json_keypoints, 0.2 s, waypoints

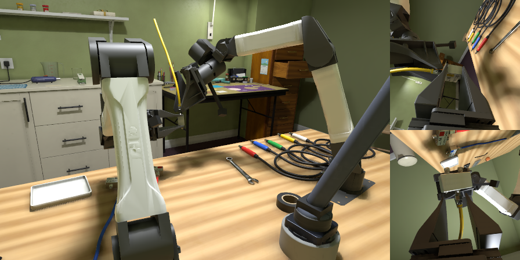R 438 -6 181, 0 90 -44, -98 9 19, 39. L 402 22 156, -5 -100 -1, -20 2 -98, 27. Camera -194 421 363, 76 -58 -31, -60 -80 2
{"right": {"points": [438.1, -113.4, 233.9, 466.4, -8.2, 175.7, 408.8, -3.0, 186.7]}, "left": {"points": [407.8, 141.7, 157.6, 397.7, 22.3, 133.0, 406.9, 21.3, 179.1]}}

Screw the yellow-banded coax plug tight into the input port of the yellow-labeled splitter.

{"right": {"points": [435.8, -113.7, 233.6, 460.5, -7.1, 176.3, 402.8, -3.9, 187.6]}, "left": {"points": [407.5, 141.9, 157.5, 398.5, 22.4, 137.8, 405.8, 21.6, 174.0]}}
